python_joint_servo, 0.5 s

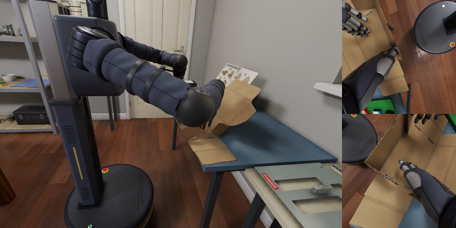R joints 69 36 -83 96 76 -78 -32, 489 -152 784, 2 -49 -87, -1 87 -49, 30, tips 56 104 74, 27 143 97, 4 154 102, -18 145 97, -40 123 85. L joints 72 34 -82 118 77 -101 11, 370 143 857, -22 66 -72, -24 68 69, 30, tips 55 -104 74, 27 -144 97, 4 -153 102, -18 -145 98, -40 -123 85. Torso joints 633. Base. Camera 209 -732 1182, 17 88 -44, 98 -16 6
right.servo_j([1.198, 0.636, -1.457, 1.674, 1.329, -1.370, -0.562])
right.gripper.move(0.030)
right.move_thumb(0.056, 0.104, 0.074)
right.move_index(0.027, 0.143, 0.097)
right.move_middle(0.004, 0.154, 0.102)
right.move_ring(-0.018, 0.145, 0.097)
right.move_little(-0.040, 0.123, 0.085)
left.servo_j([1.263, 0.594, -1.439, 2.056, 1.341, -1.771, 0.194])
left.gripper.move(0.030)
left.move_thumb(0.055, -0.104, 0.074)
left.move_index(0.027, -0.144, 0.097)
left.move_middle(0.004, -0.153, 0.102)
left.move_ring(-0.018, -0.145, 0.098)
left.move_little(-0.040, -0.123, 0.085)
torso.move(0.633)
base.move(0.000, 0.000, 0.000)

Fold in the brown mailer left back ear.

right.servo_j([1.205, 0.598, -1.495, 1.639, 1.292, -1.417, -0.531])
right.gripper.move(0.015)
right.move_index(0.026, 0.144, 0.097)
right.move_middle(0.000, 0.136, 0.117)
left.servo_j([1.356, 0.856, -1.374, 2.171, 1.460, -1.634, 0.119])
left.move_thumb(0.055, -0.104, 0.075)
base.move(0.000, 0.000, 0.001)
